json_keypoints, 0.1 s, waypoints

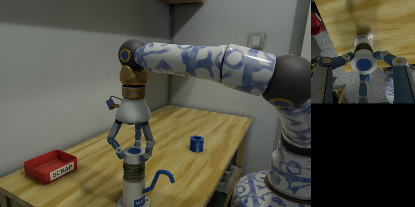R 511 193 157, 0 0 -100, -82 -58 0, 52, tips 0 -31 146, 30 18 146, -31 17 146. Base. Camera 320 719 428, 24 -94 -24, -97 -26 3
{"arm": {"points": [511.7, 192.4, 277.4, 540.8, 213.3, 157.3, 482.2, 172.1, 157.4], "thumb": [0.0, -31.1, 145.9], "index": [30.2, 17.5, 146.1], "middle": [-30.9, 17.4, 146.4]}, "base": [0.0, 0.0, 0.000]}

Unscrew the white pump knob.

{"arm": {"points": [511.9, 191.2, 278.7, 519.4, 218.8, 158.7, 503.4, 163.6, 158.8], "thumb": [0.0, 0.9, 129.2], "index": [-10.4, -6.1, 120.1], "middle": [11.5, -5.7, 119.1]}, "base": [0.6, 0.4, 0.000]}
